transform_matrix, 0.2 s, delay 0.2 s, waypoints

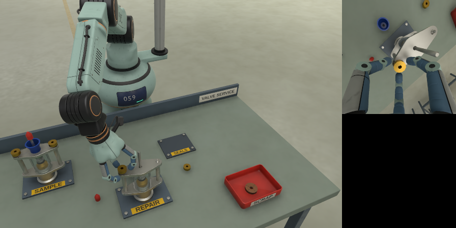R 600 -178 967, 2 26 -97, 95 29 9, 39, tips 0 -27 147, 24 13 147, -24 14 147. Base. Camera 1126 -243 1566, -73 31 -61, 40 92 0
matrix: -0.302 0.953 0.016 0.600 0.923 0.288 0.255 -0.178 0.239 0.092 -0.967 0.967; gripper: 0.039; thumb: 0.000 -0.027 0.147; index: 0.024 0.013 0.147; middle: -0.024 0.014 0.147
base: 0.000 0.000 0.000

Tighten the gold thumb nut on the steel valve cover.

matrix: -0.732 0.681 0.016 0.600 0.662 0.705 0.253 -0.177 0.161 0.196 -0.967 0.967; index: 0.025 0.014 0.146
base: -0.001 0.000 0.000
